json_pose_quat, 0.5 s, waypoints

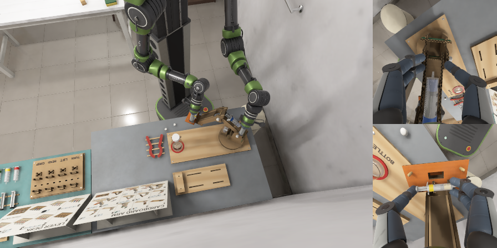R 347 -183 924, 2 2 -100, -43 90 1, 62, tips 0 -43 145, 12 37 146, -12 36 146. L 596 -64 1007, 0 0 -100, 43 -90 -1, 37, tips 0 28 145, 12 -27 146, -12 -27 146. Base. Camera 721 -547 2096, -29 23 -93, 64 77 -1
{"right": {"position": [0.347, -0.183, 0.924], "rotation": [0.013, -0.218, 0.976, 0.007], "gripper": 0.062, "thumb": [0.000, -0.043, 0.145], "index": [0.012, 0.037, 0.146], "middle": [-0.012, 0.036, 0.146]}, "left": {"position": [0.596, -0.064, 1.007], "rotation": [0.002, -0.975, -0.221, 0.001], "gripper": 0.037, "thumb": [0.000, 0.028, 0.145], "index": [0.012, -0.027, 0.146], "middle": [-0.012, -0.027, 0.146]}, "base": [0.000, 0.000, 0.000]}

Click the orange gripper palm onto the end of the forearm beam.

{"right": {"gripper": 0.047, "thumb": [0.000, -0.029, 0.143], "index": [0.012, 0.025, 0.144], "middle": [-0.012, 0.025, 0.145]}, "left": {"position": [0.596, -0.064, 0.998], "rotation": [0.001, -0.975, -0.221, 0.001], "gripper": 0.038}}
